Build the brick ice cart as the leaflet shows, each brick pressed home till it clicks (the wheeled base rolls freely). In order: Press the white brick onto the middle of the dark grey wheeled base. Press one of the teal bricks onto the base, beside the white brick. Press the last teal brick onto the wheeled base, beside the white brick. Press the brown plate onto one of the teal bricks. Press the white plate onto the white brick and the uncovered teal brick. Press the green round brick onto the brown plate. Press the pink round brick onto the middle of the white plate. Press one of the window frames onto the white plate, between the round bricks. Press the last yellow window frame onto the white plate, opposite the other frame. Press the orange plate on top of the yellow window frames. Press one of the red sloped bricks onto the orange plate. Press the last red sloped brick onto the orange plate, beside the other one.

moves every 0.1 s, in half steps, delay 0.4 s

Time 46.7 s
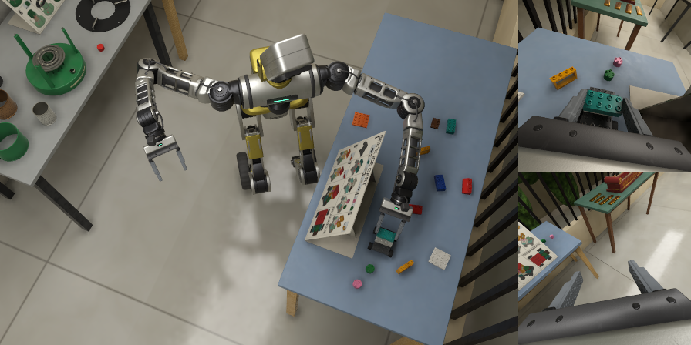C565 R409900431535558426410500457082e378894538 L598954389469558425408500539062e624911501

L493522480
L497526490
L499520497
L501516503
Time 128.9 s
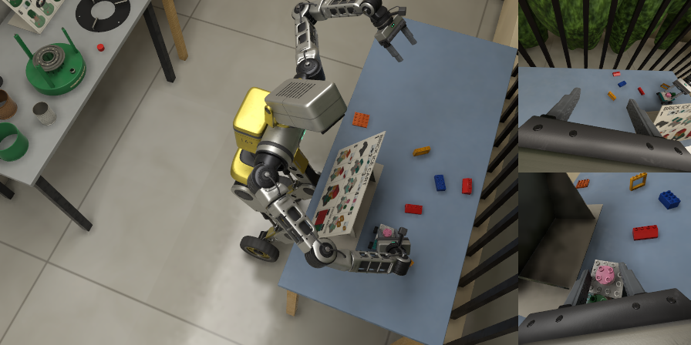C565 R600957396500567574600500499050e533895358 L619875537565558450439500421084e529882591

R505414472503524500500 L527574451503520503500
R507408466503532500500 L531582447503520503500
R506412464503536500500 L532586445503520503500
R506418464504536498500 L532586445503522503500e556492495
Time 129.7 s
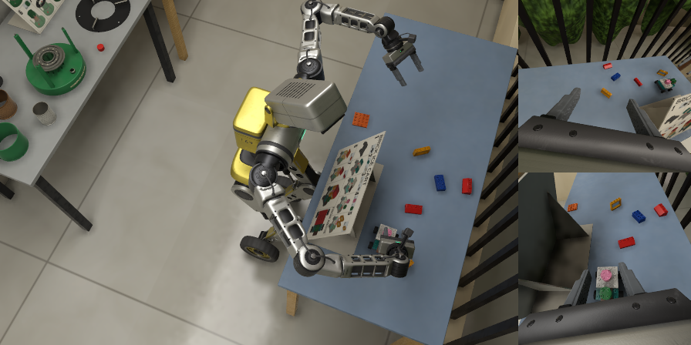C565 R601929387520566573596501473050e518879347 L628900521551561439423501436084e541879591

R503424465503538497500 L529586445501520501500
R497424465503536500500 L531586447503522500500
R486424465503536500500 L532586448504522501500
R473424464503536497500 L532586448504522501500
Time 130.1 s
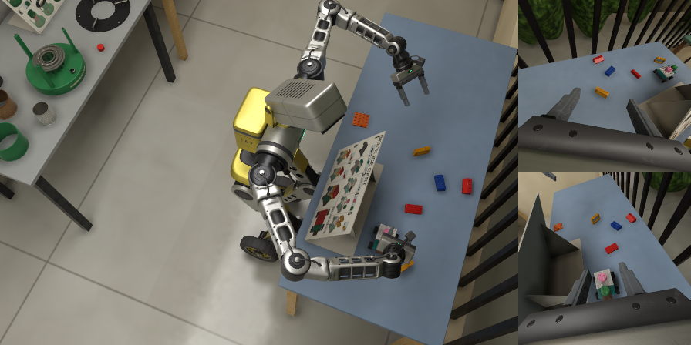C565 R603912379539564566586501448050e508871343 L635919509539563433414500449084e557877587

R456428465503536497500 L528586449504520501500
R441430467501536499500 L525584452503518500500
R427434470501536499500 L519572465503514500500
R420436472501534499500 L512558478503510500500e533524462
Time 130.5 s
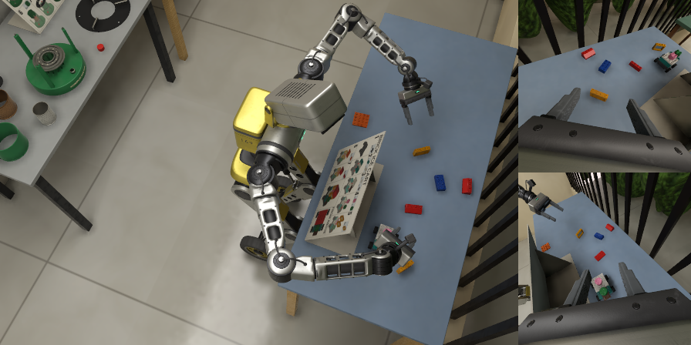C565 R602898373555563555571501429050e500867342 L641935499529565429407500462084e571877580

R416438473501532499500 L505544491501506499500e522518474
R416440473501532499500 L503534497500504500500
R416440473501532499500 L501520501
R415440471501532499500 L500506500
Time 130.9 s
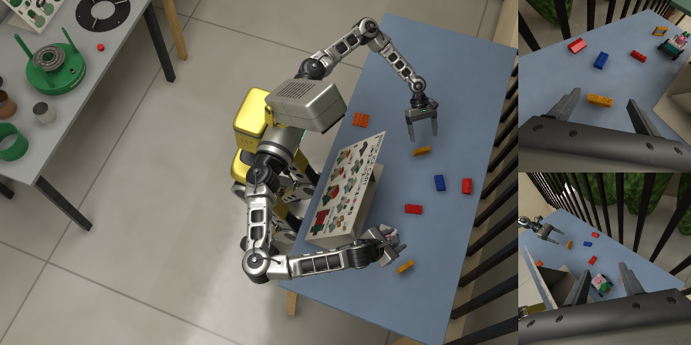C565 R590883366569561539549500413050e482865341 L646952489518567428403499475084e585883568

R415440471501532499500
R420442472501532499500
R434452477501528499500
R451464482500522500500
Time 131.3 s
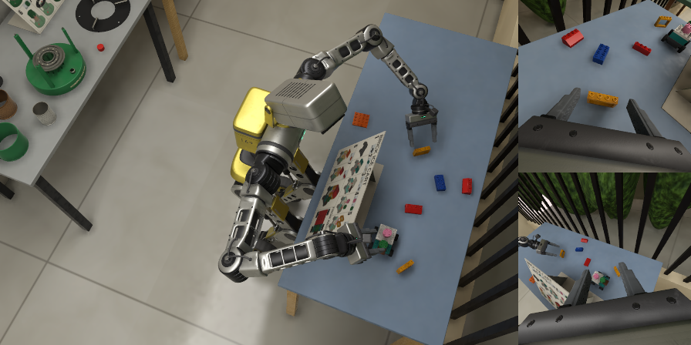C565 R570868359578559519524500403050e463872344 L647960488516567427402500478084e588887564

R471480490500516500500
R488490495500512500500
R497496497
hold
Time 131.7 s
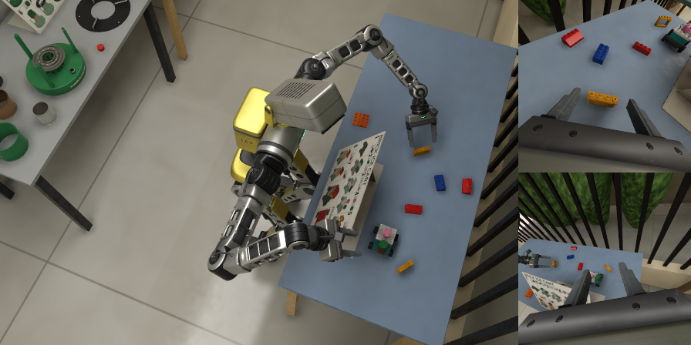C565 R554857354582557502502501400050e458876346 L647960488516567427402500478084e588886564

hold
hold
L501510493
L504522487
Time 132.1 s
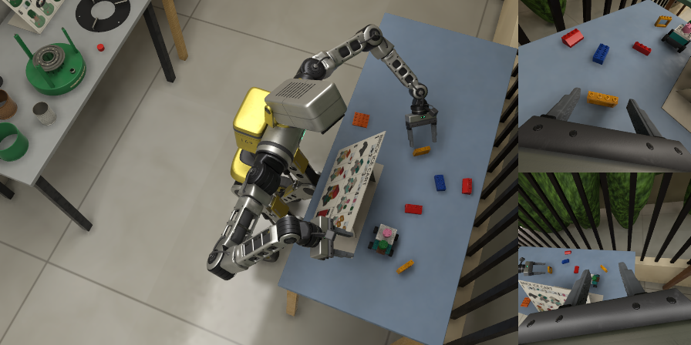C565 R552855352582557496495500400050e458876346 L647960488516567427402500478084e588886564

L505528483
L505528483
L502526489
L501520493
L501514499
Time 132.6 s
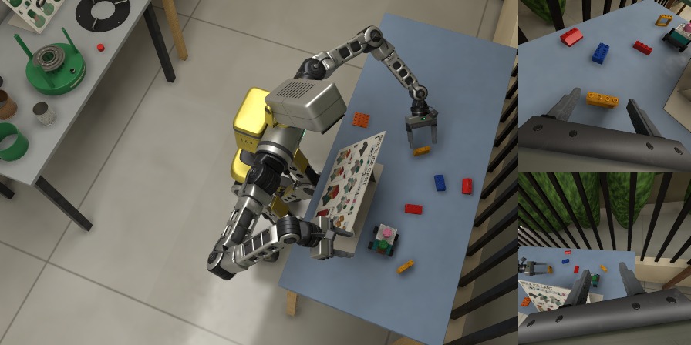C565 R552855352582557496495500400050e458876346 L647963486516567427402500478084e589889561

L500510500
hold
L500502500
hold
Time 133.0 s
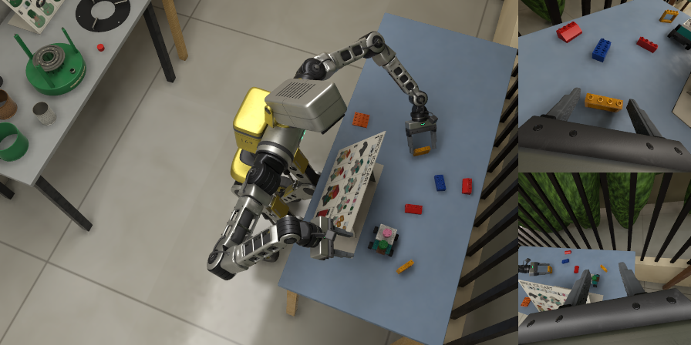C565 R552855352582557496495500400050e458876346 L648967484516567427402500478084e590892559

hold
L500500500501500499460
L500500500501500499460
L500500500500500500460
L500500500500500500490
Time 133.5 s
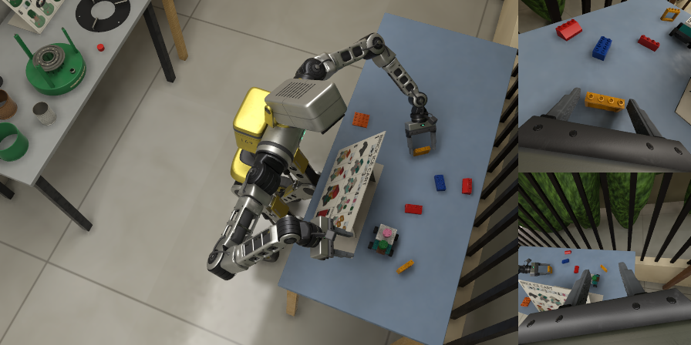C565 R552855352582557496495500400050e458876346 L648968484516567427402500478084e590892559

L500498500500500500490
L500482500500500500490
L500460500
L500440500
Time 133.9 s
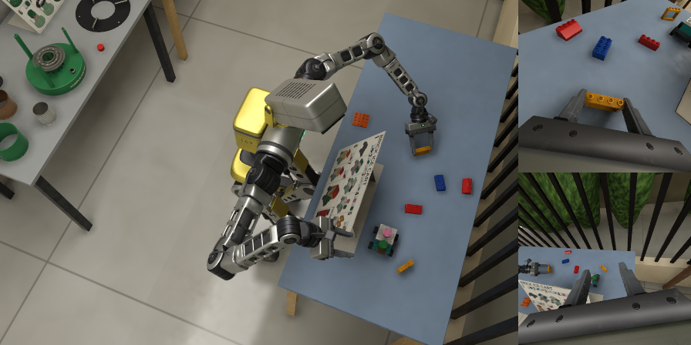C565 R552855352582557496495500400050e458876346 L648968484516567428402500478063e590892559

L500426503
L500416500
L500412500
L500424500
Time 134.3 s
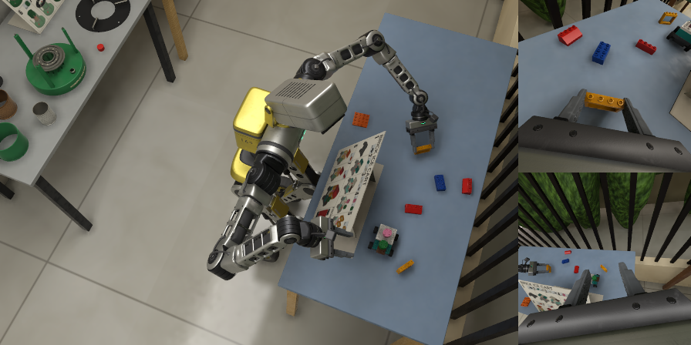C565 R552855352582557496495500400050e458876346 L648961484516567428402500478063e589888561

L500444500
L500470500
hold
hold
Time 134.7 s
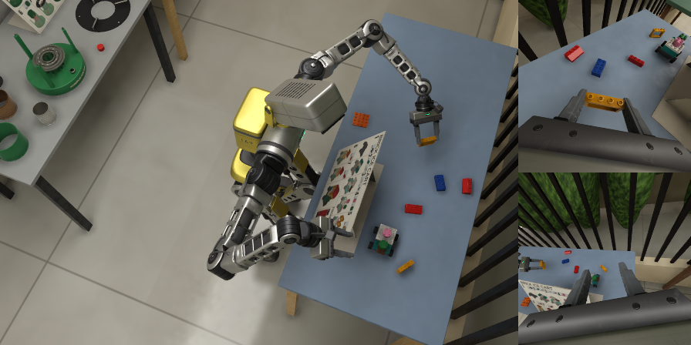C565 R552855352582557496495500400050e458876346 L648944484517567428402500478063e587879566

hold
B499500500
B490500499
B475500498
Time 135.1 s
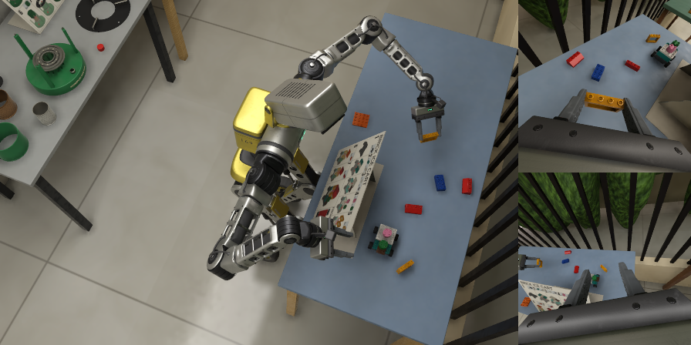C565 R552855352582557496495500400050e458876346 L648940484516567428402500478063e586878566

B463500497
B460500497
B468500498
B484500499
B497500496
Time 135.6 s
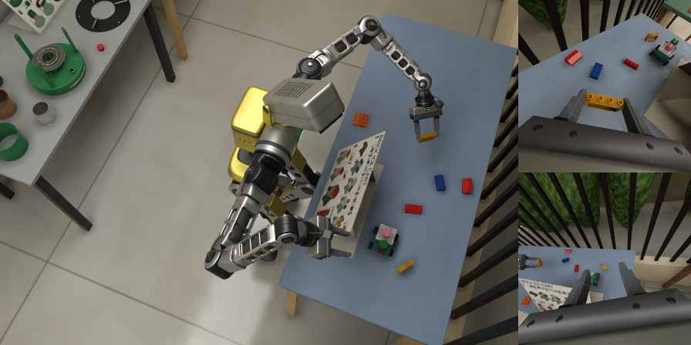C565 R546855355582558496495501400050e449876350 L642940486516567428402500479063e579878569

B502500488
L500500497 B502500478
Le501494499 B500500468
R497500500 L500500497 B500500460
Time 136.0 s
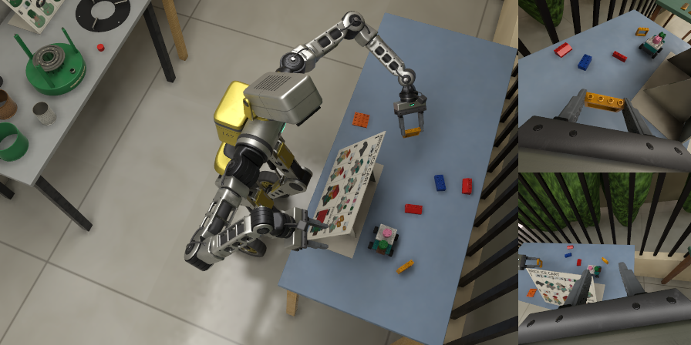C565 R534854359582557495494500400050e440876354 L631939490516567427402501479063e571878572

R498502499 B500500451
R498502499 B500500444
B499500437
L500498500 B499500431
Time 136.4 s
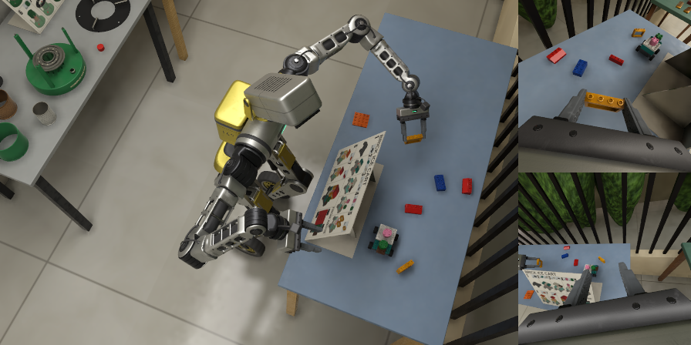C565 R528855356581557491488500401050e433875356 L633940481511567427401500485063e577878567

L499498497 B500500425
R498500499 B500500422
B500500419
B500500417
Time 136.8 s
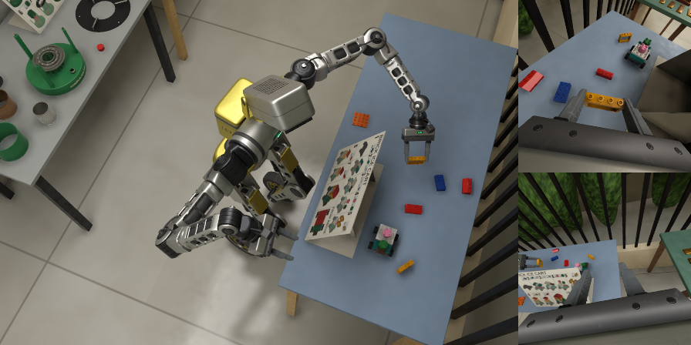C565 R504855349578557476470500405050e408876370 L631940452497567426400500504063e594878544

B500500416
B500500417
B500500419
B500500422
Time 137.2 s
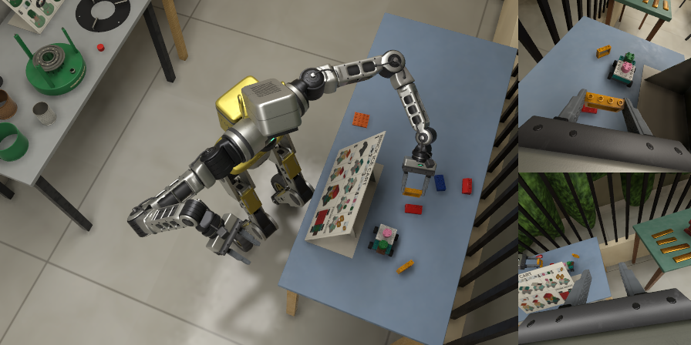C565 R477855347572557460452500413050e390876384 L622940422482567428403500524063e604877523

B500500426
B500500431
B500500437
R502500500 L502500502 B500500443
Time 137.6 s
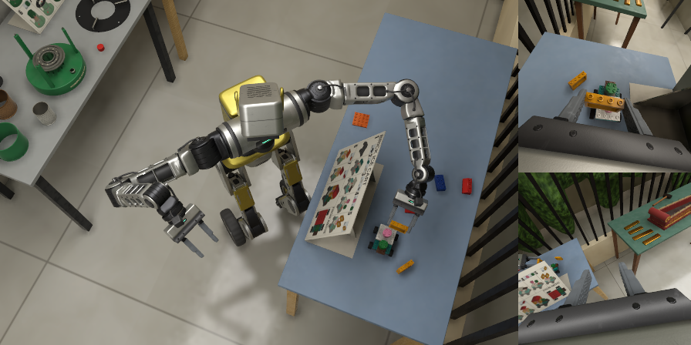C565 R446855352560557444432500427050e370876409 L604940390465567435412500547063e611877492

B500500451
B500500459
R502500500 B500500468
B500500477
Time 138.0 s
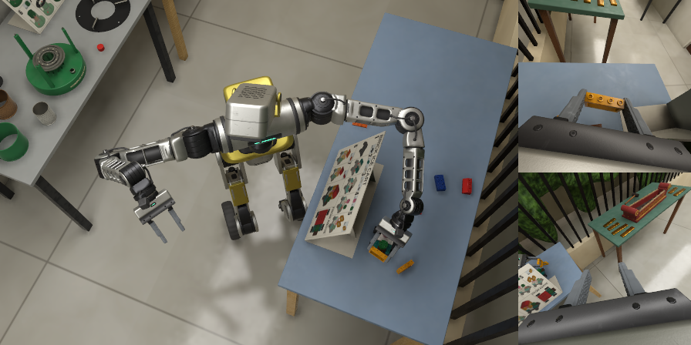C565 R418855364546557432417500445050e357876439 L581940364451567444425500566063e611877460

L502500501 B500500487
R501500497
hold
hold
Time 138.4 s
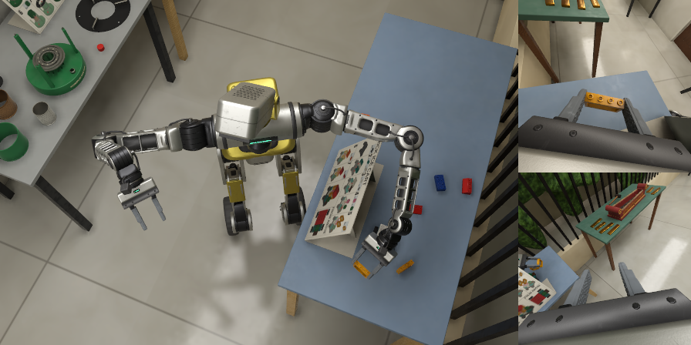C565 R406855372538557427411500454050e354876452 L568940353445567450433500574063e609877447

hold
hold
E512499
E536498
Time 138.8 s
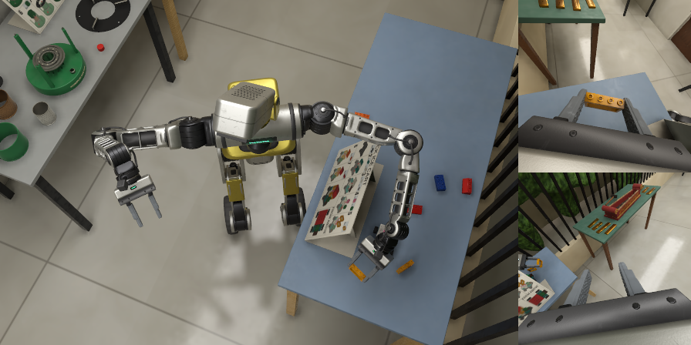C565 R405855373537557427410500456050e354875452 L567940352445567451434500575063e608878446

E570496
E603495
E629493
E644492
E646492
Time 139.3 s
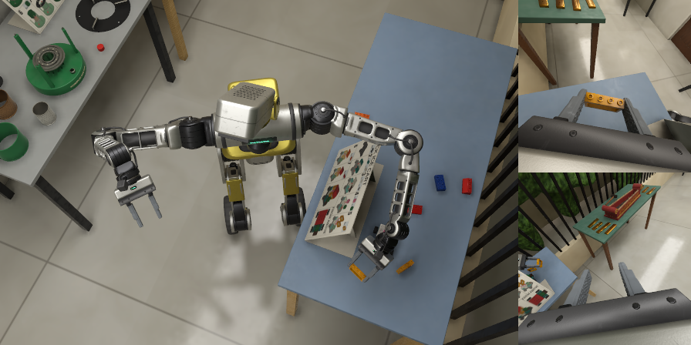C565 R405855373537557427410500456050e354875452 L566940352445567451434500575063e608878446

E636493
E613494
E581495
hold
